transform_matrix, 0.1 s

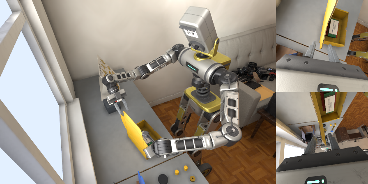R 578 -24 276, -12 67 -73, -99 -15 3, 40. L 537 227 185, 6 -59 -81, -99 -15 3, 40. Base. Camera 760 711 1000, -29 -73 -62, -90 42 -8
right matrix: 0.095 -0.988 -0.124 0.578 -0.722 -0.154 0.674 -0.024 -0.685 0.026 -0.728 0.276; gripper: 0.040
left matrix: 0.138 -0.988 0.064 0.537 -0.796 -0.149 -0.587 0.227 0.590 0.030 -0.807 0.185; gripper: 0.040
base: 0.000 0.000 0.000

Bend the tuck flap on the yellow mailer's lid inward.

right matrix: 0.101 -0.988 -0.118 0.573 -0.726 -0.154 0.670 -0.010 -0.681 0.018 -0.732 0.260
left matrix: 0.138 -0.988 0.069 0.535 -0.799 -0.153 -0.581 0.223 0.585 0.025 -0.811 0.162
